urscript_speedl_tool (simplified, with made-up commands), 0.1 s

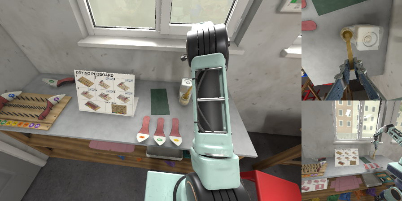R 307 518 638, 25 97 1, -1 0 100, 13. Base. Head 6 49. Camera 757, 0 75 66, 100 0 0

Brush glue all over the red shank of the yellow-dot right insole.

speedl(in_tool([0.002, -0.001, -0.013, -0.01, -0.04, 0.00]), a=5)
rq_move(238)
set_base([0.000, 0.000, 0.00])
set_head([0.00, 0.00])
